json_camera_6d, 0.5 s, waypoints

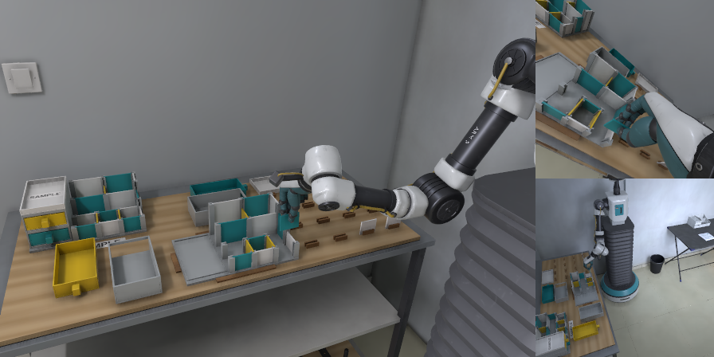R 57 96 1032, -4 88 48, -39 -46 80, 0, tips 15 39 124, 24 53 125, 6 54 125, -10 43 56, -22 42 51. Base. Camera 692, 3 -89 -44
{"arm": {"position": [0.057, 0.096, 1.032], "rotation": [-0.922, 0.156, -0.355, -0.386, -0.456, 0.802], "gripper": 0.000, "thumb": [0.015, 0.039, 0.124], "index": [0.024, 0.053, 0.125], "middle": [0.006, 0.054, 0.125], "ring": [-0.010, 0.043, 0.056], "little": [-0.022, 0.042, 0.051]}, "base": [0.000, 0.000, 0.000]}

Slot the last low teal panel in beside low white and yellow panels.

{"arm": {"position": [0.049, 0.131, 1.032], "rotation": [-0.922, 0.153, -0.357, -0.386, -0.457, 0.802], "gripper": 0.000, "thumb": [0.016, 0.052, 0.120], "index": [0.022, 0.047, 0.123], "middle": [0.005, 0.048, 0.122], "ring": [-0.010, 0.042, 0.056], "little": [-0.021, 0.042, 0.051]}, "base": [0.000, 0.000, 0.000]}
